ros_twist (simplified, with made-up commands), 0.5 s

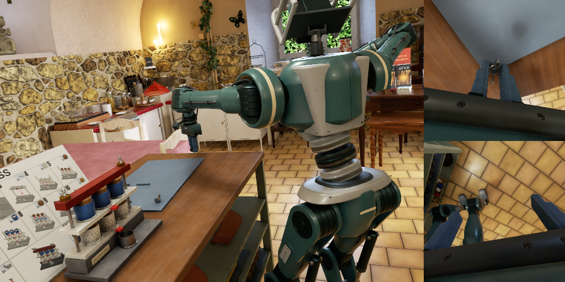R 349 -330 982, 0 0 -100, 0 -100 0, 110. L 614 245 920, 1 0 -100, 99 16 1, 17. Base. Camera -855 742 1341, 90 -36 -25, -40 -91 -13

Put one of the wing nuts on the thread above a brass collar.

right_twist: {linear: {x: 0.000, y: 0.000, z: 0.000}, angular: {x: 0.00, y: 0.00, z: 0.00}}
right_gripper: {position: 0.110}
left_twist: {linear: {x: 0.000, y: 0.001, z: 0.035}, angular: {x: 0.00, y: 0.00, z: 0.00}}
left_gripper: {position: 0.010}
cmd_vel: {linear: {x: 0.000, y: 0.000}, angular: {z: 0.000}}
